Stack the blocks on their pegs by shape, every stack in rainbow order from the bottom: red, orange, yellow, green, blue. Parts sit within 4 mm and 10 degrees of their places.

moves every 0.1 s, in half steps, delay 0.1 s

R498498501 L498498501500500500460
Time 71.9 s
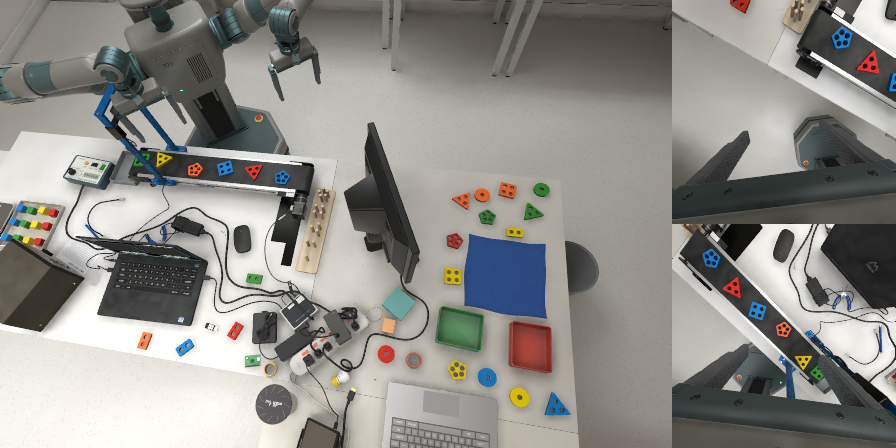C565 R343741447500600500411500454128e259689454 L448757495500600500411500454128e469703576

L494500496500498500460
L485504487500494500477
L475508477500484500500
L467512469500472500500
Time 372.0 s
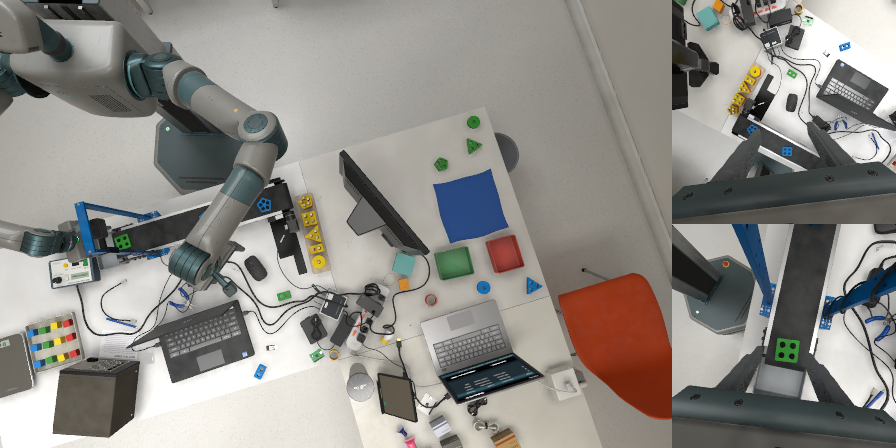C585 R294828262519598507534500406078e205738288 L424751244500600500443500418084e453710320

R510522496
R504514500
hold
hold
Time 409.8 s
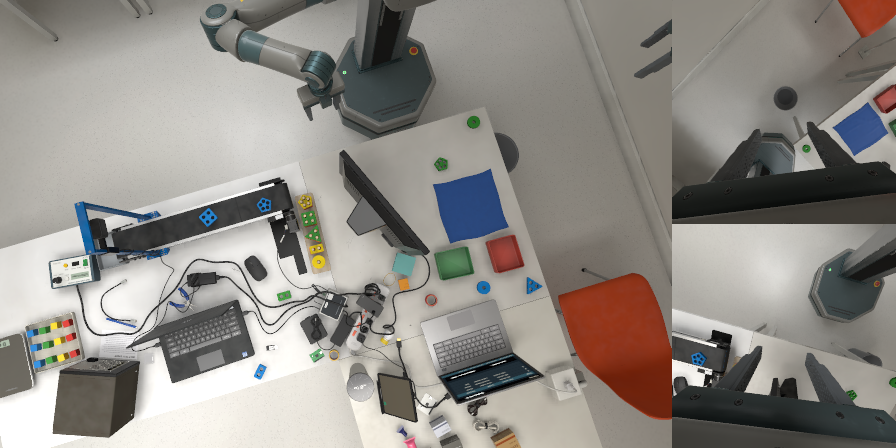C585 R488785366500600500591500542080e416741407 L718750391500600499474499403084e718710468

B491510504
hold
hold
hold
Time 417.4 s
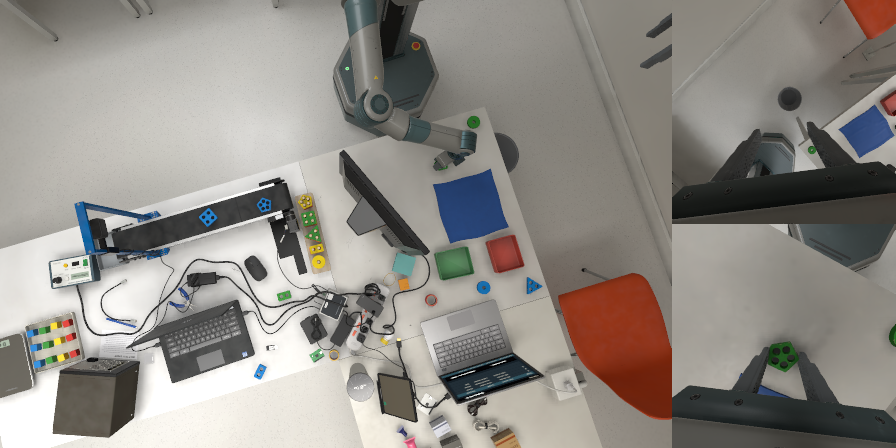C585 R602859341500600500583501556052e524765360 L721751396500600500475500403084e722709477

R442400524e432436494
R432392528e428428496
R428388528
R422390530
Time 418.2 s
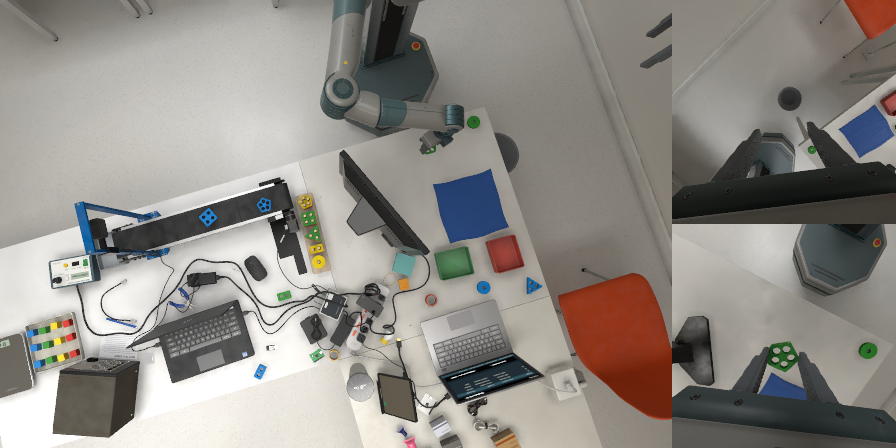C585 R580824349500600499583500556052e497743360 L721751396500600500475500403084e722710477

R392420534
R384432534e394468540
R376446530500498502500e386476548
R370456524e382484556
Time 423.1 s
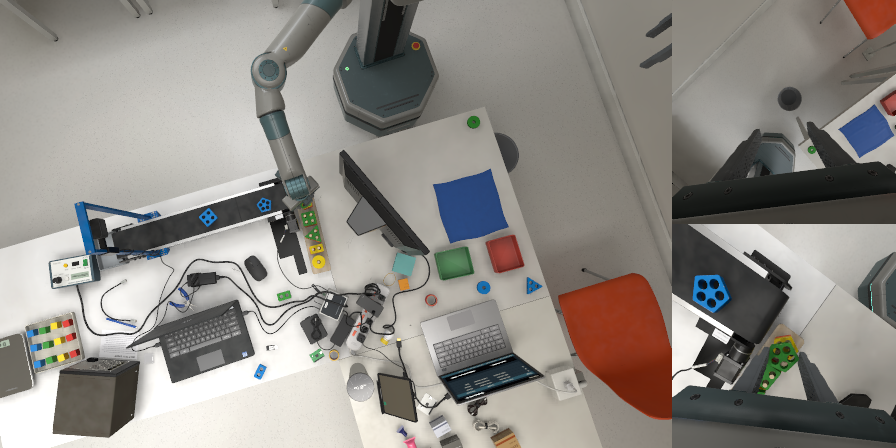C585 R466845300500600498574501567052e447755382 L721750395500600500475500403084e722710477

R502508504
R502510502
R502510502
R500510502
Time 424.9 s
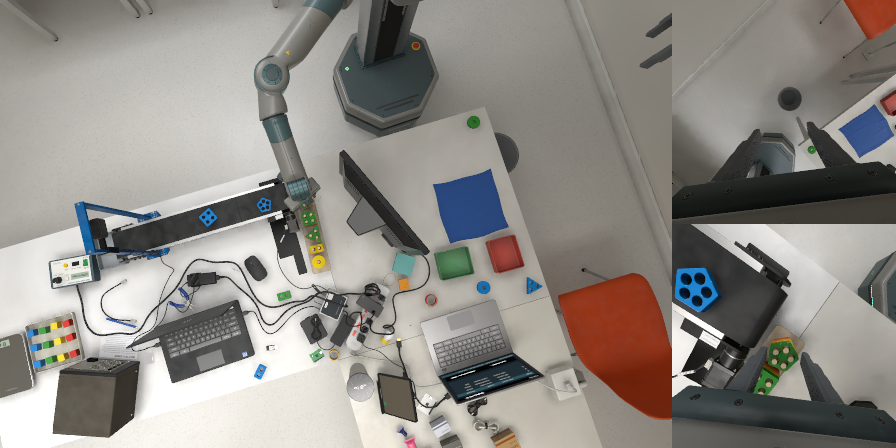C585 R467850301500600499574501567061e448758381 L721751395500600500475500403084e722710477

R500394516500500500515
R502376528500498500500
R504370540
R510372552500496500500e462450538
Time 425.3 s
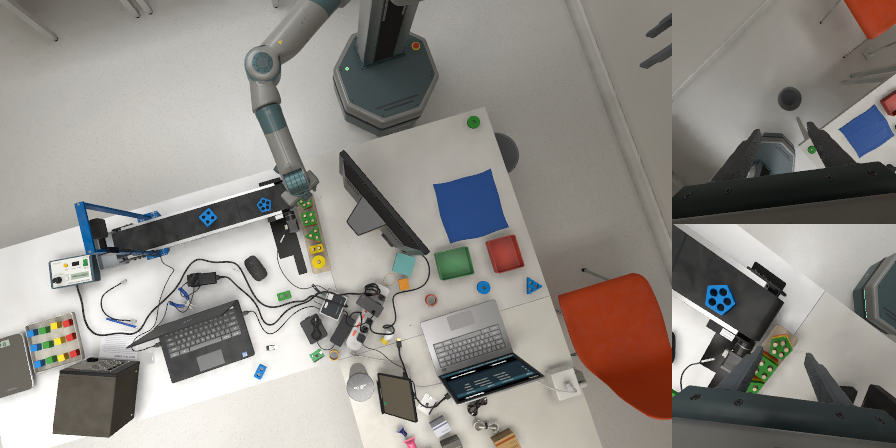C585 R467832304500600499574501567076e444752385 L721750395500600500475500403084e722710477

R514378564502496500500
R520386578502494500500
R524394588502494500500
R530406598502494500500
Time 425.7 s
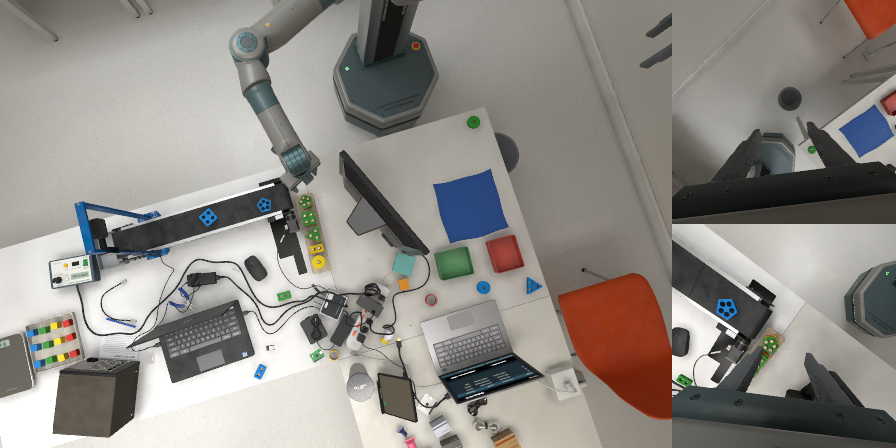C585 R469811315500600498572502569076e435744393 L721751396500600500475500403084e722710477

R538418606502494498500
R552434610504494498500
R568450610504494498500
R586470602504494500500
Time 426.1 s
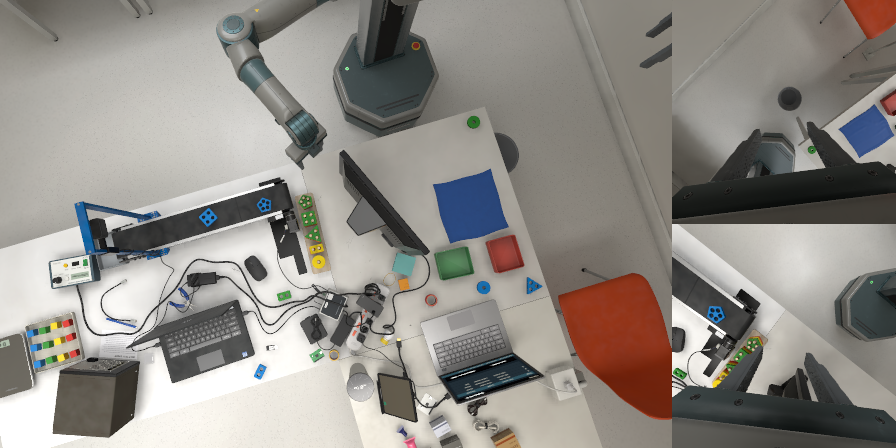C585 R476798333500600498569501572076e428742402 L721750396500600500475500403084e722710477

R598490596502494500500e504492496
R608508586502494500500e516488480
R614524578502494498500e526486468
R618536568504494498500
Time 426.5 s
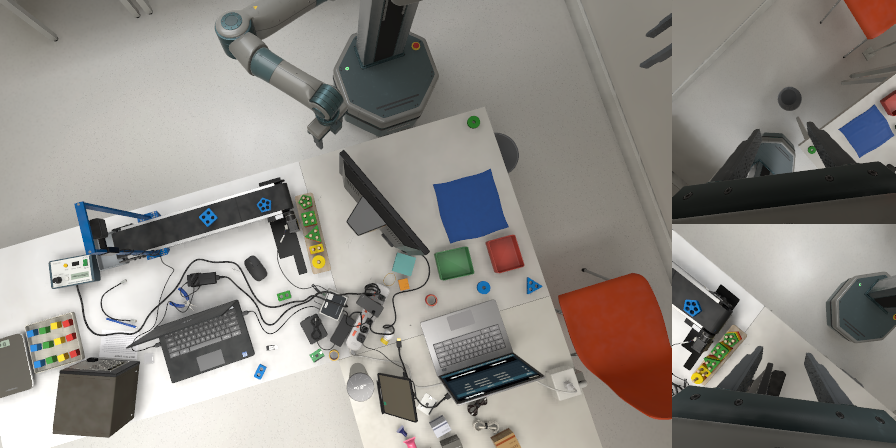C585 R493796349499600498567502574076e427741403 L721751395500600500475500403084e722710477

R620546562504494498500
R620552554502494498500
R620554550502494498500
R622554546e574498424
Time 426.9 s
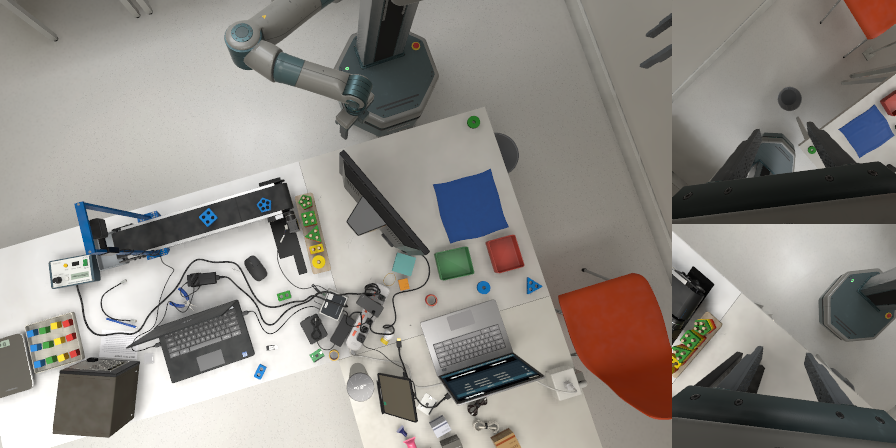C585 R513804359499600499564501577076e434739395 L721751395500600500475500403084e722710477

R622554544502496498500e588496420
R624552542500496498500e600500418
R624550542500496498500e606506420
R626546538500496498500e616508422
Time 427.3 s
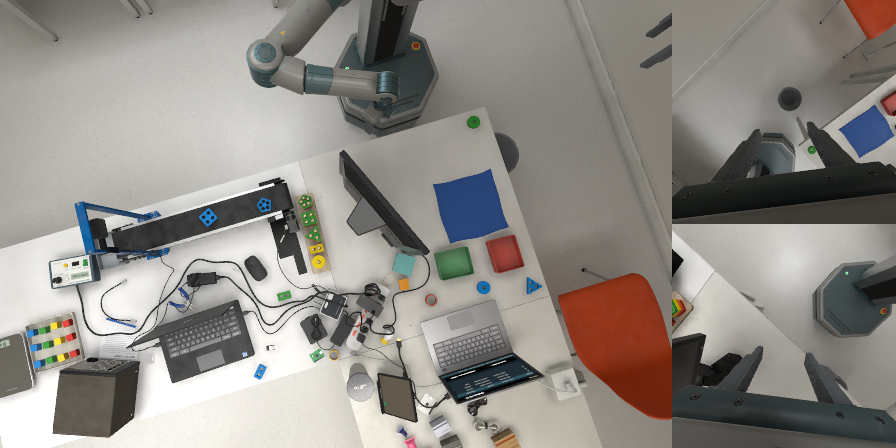C585 R534814366499600499562501578076e449739381 L721751396500600500475500403084e722710477

R626544538e622508428
R628540534
R628538534500498498500
R630534530
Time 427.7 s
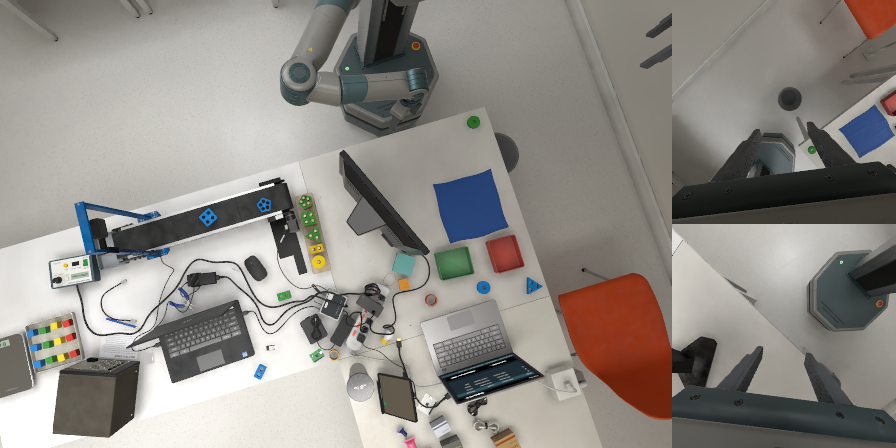C585 R557821373499600500561501579076e471740368 L721751396500600500475500403084e722710477

R630534530500498498500
R630532528e642522466
R630530526e642520476
R630528522e636522484
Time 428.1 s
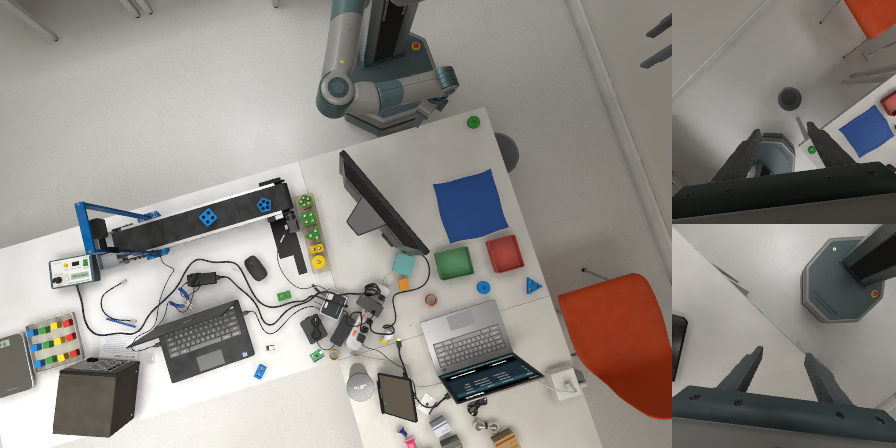C585 R580828378499600500560501580076e496744360 L721751396500600500475500403084e722710477

R630532522e634528492
R630532520500498498500e632532500
R628538520e630536508
R628542518e628536516
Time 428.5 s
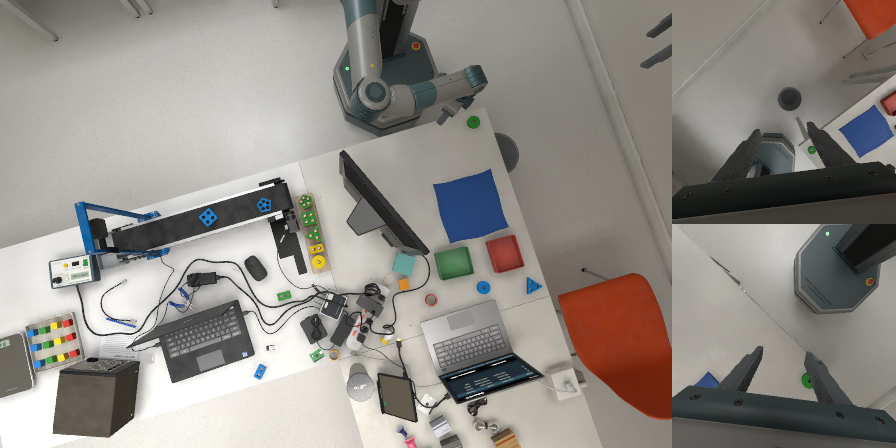C585 R603833382499600500560500580076e521747359 L721751396500600500475500403084e722709477

R624546514
R616548512
R604550508
R586550506
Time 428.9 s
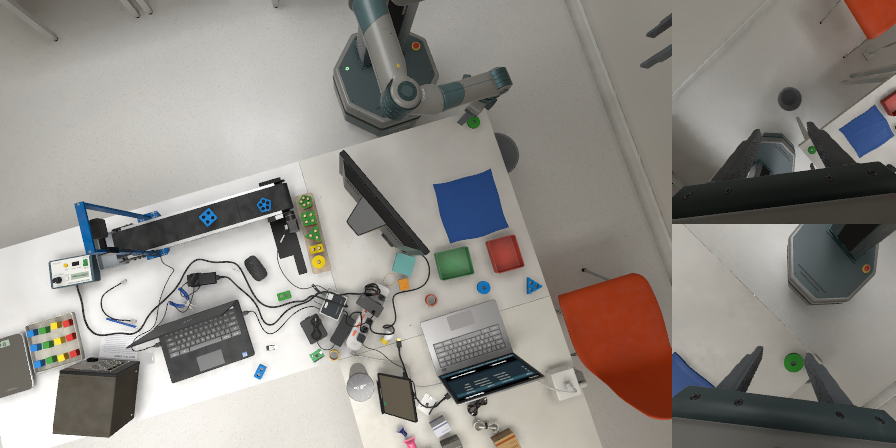C585 R625842384499600501560500580076e543754363 L721751396500600500475500403084e722710477

R566544502
R540536500
R522524498
R508514498
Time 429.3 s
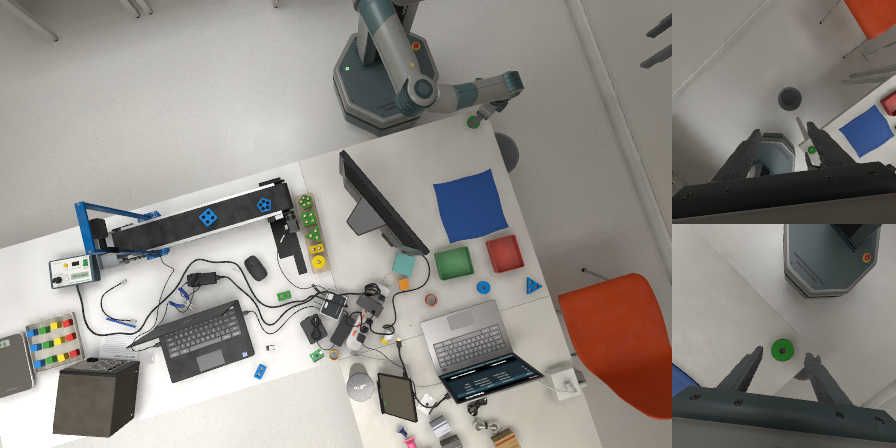C585 R636850385499600500560500580076e555761368 L721751396500600500475500403084e722710477

hold
hold
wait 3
R496498500
hold
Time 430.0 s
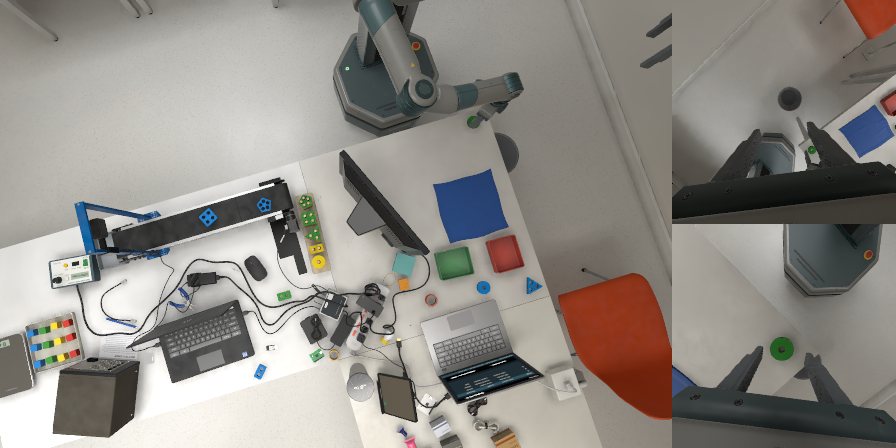C585 R637851385500600500560500580076e556762368 L721751396500600500475500403084e722710477

R496498500
hold
hold
R496512500
R494528498
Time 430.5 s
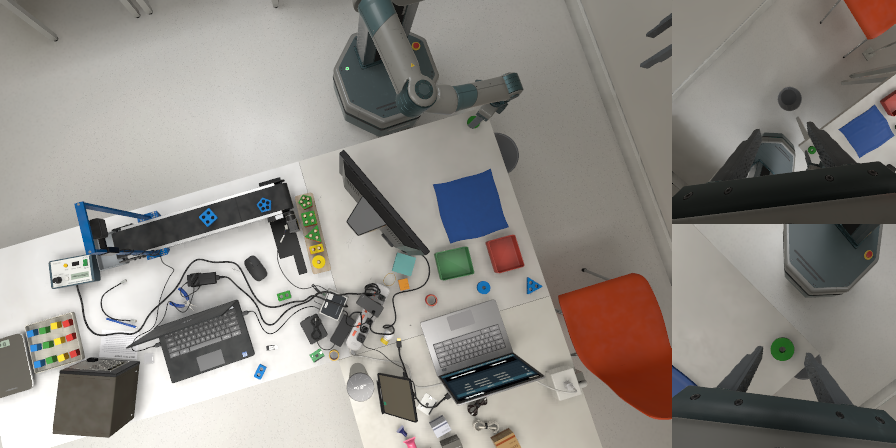C585 R637851385500600500560500580076e556762368 L721751396500600500475500403084e722710477

R494544498
R494550498
R496542500
R498528500
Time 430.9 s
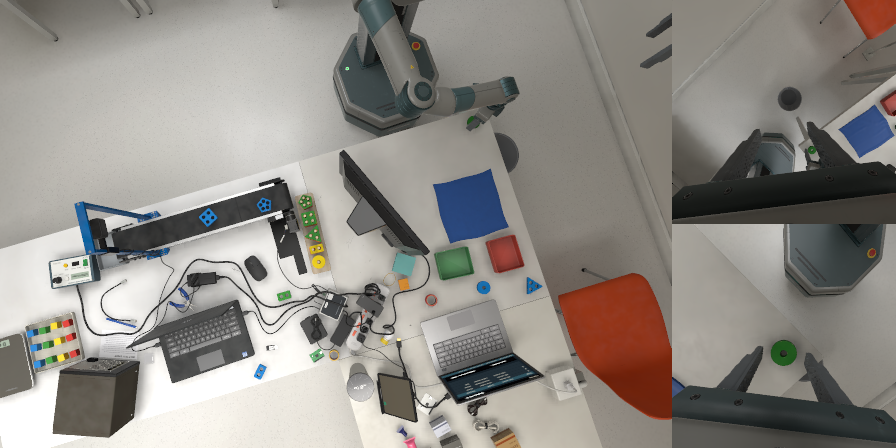C585 R636858384500600500560500580076e556766369 L721751396500600500475500403084e722710477

R498514500
hold
hold
R498498502500500500460
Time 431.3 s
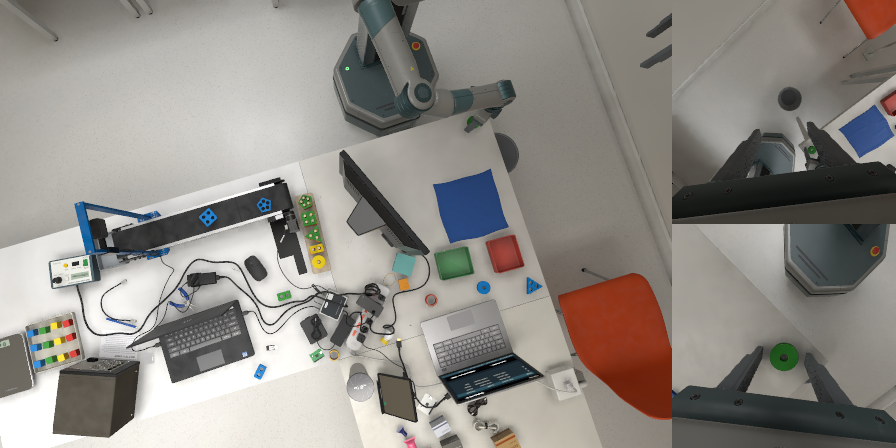C585 R636862384500600500560500580076e556769369 L721751396500600500475500403084e722710477

R498498502500500500460
R498498502500498500460
R498498502500500500490
R498498502500500498490
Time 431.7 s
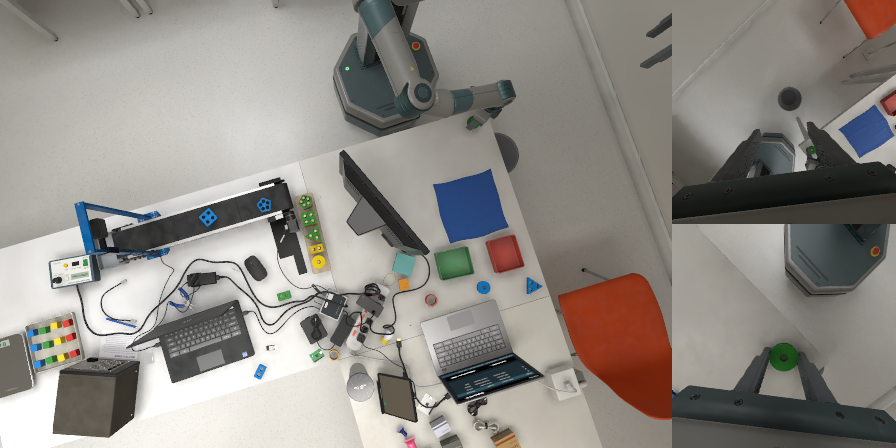C585 R636862384500600500559500581050e556769369 L721751396500600500475500403084e722710477

R498496502500500498490
hold
R498498500
R498498500
hold
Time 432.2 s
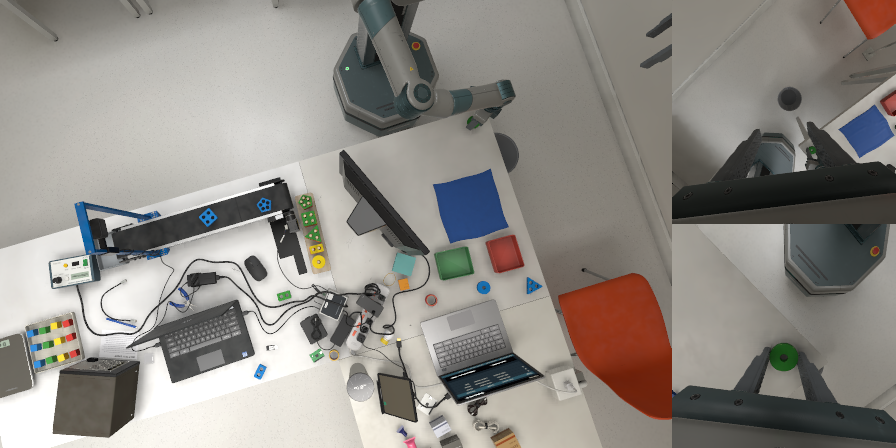C585 R636862384500600500559500581050e556769369 L721751396500600500475500403084e722710477

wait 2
R498480502
R498458500
R496424498500496500500
R492398496500492502500
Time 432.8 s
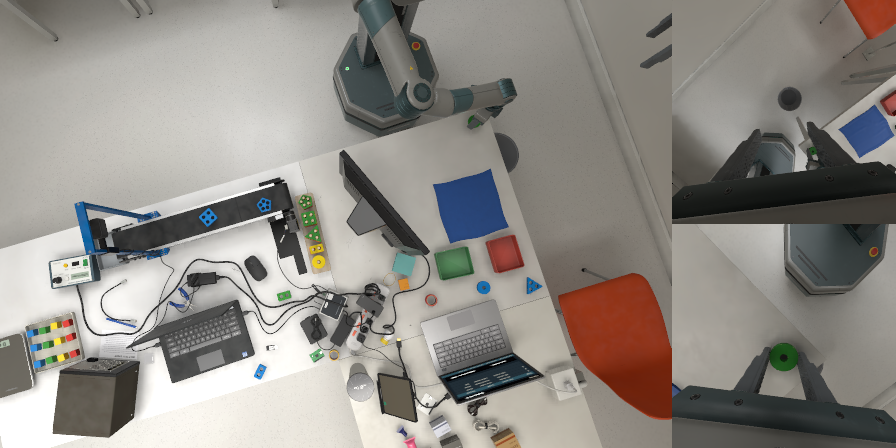C585 R636858384501600500559500581050e556767368 L721751396500600500475500403084e722710477

R486378490500488502500
R480370484500486500500
R470370474500484500500
R464374468500484500500
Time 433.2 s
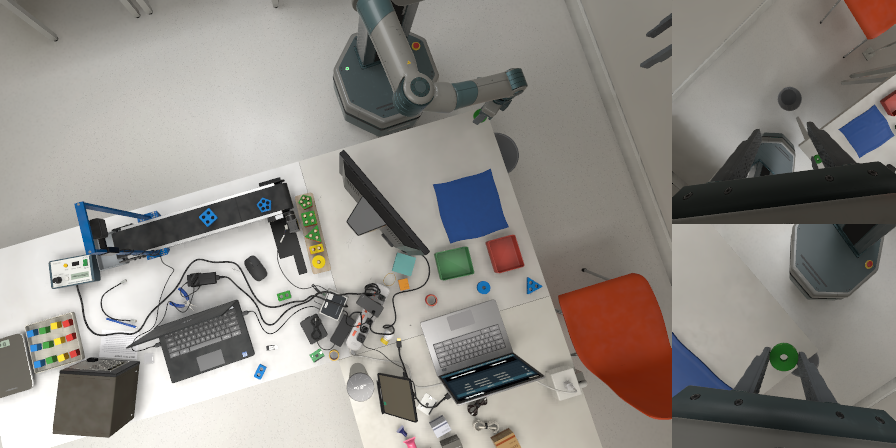C585 R634837382501600500553500585050e552755366 L721751396500600500475500403084e722710477

R456378458502484502500
R452382454502482502500
R448384448500482502500e446432492
R446384448500482500500e448430496
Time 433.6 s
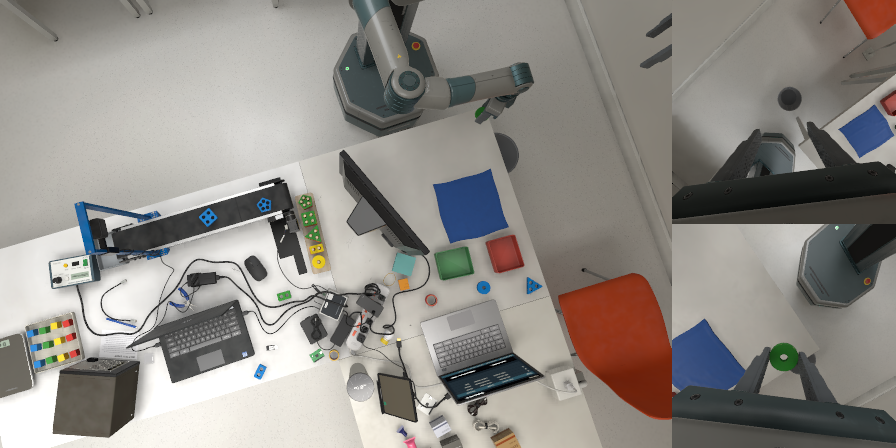C585 R627816374500600500544500590050e544742363 L721751396500600500475500403084e722710477

R446384448500482500500e448436498
R446386448500482500500
R446386446500482500500
R446386448500482502500
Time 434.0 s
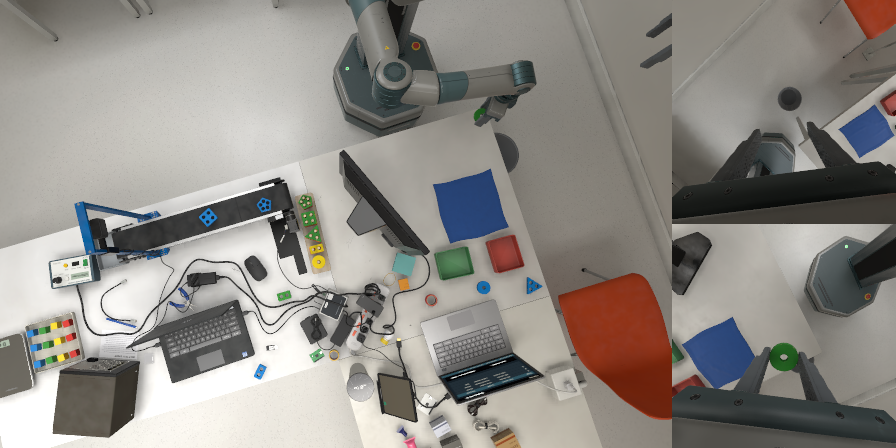C585 R618796364501600500534500594050e533731363 L721751396500600500475500403084e722709477

R446386448500482502500
R446386448500482502500
R444386448500482500500
R446386448498484500500
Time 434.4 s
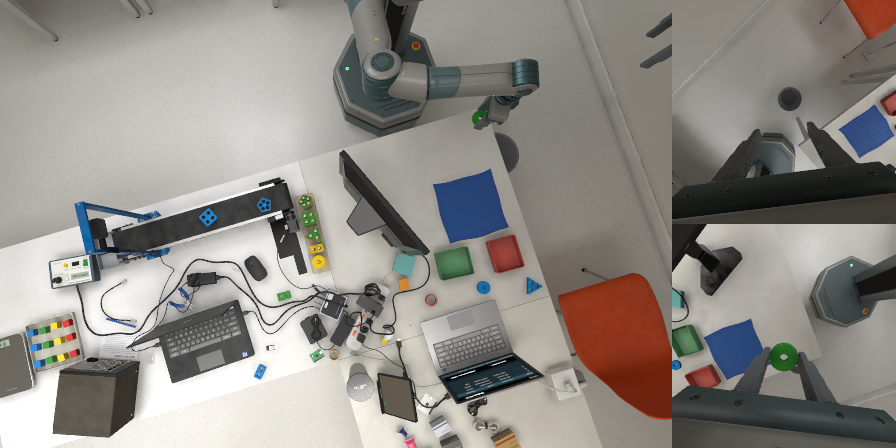C585 R609776355500600500523500597050e526721364 L721751396500600500475500403084e722709477

R446390450500486500500e478440520
R450396452500488500500e486432524
R456410460500490500500e490434526
R464426468e496440526
